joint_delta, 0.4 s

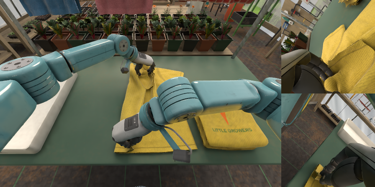R joints 84 24 -79 133 69 -68 16, 316 33 60, 0 -1 -100, -1 100 -1, 0, tips 15 42 125, 21 50 126, 2 47 125. L joints 95 9 -87 55 93 -45 -38, 681 -20 28, 24 1 -97, -28 96 -6, 36, tips 15 -21 124, 21 -72 125, 4 -73 125. Torso joints 188. Base. Head 0 50. Camera 198 0 436, 64 0 -77, 0 -100 0

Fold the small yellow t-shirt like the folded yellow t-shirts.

Rt505535483i497477488m503490494 L498497501496500501497495t500496500i500504500m500505500 B500500500 E500500
